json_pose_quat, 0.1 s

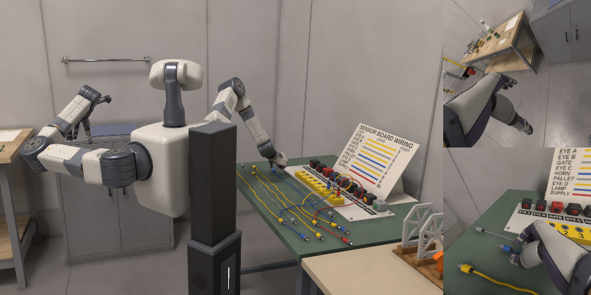R 92 -784 49, 48 -38 -79, -62 -79 0, 11, tips 15 28 124, 15 65 125, 7 43 74, -10 40 66, -21 39 59. L 601 -9 279, 0 0 -100, -100 0 0, 96, tips 15 12 123, 21 -106 124, 4 -106 125, -13 -107 122, -28 -104 102. Base. Camera -799 889 710, 57 -77 -29, -80 -60 0
{"right": {"position": [0.092, -0.784, 0.049], "rotation": [0.108, 0.894, -0.307, 0.308], "gripper": 0.011, "thumb": [0.015, 0.028, 0.124], "index": [0.015, 0.065, 0.125], "middle": [0.007, 0.043, 0.074], "ring": [-0.010, 0.040, 0.066], "little": [-0.021, 0.039, 0.059]}, "left": {"position": [0.601, -0.009, 0.279], "rotation": [0.000, 0.708, -0.707, 0.000], "gripper": 0.096, "thumb": [0.015, 0.012, 0.123], "index": [0.021, -0.106, 0.124], "middle": [0.004, -0.106, 0.125], "ring": [-0.013, -0.107, 0.122], "little": [-0.028, -0.104, 0.102]}, "base": [0.000, 0.000, 0.000]}

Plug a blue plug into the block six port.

{"right": {"position": [0.095, -0.789, 0.045]}}
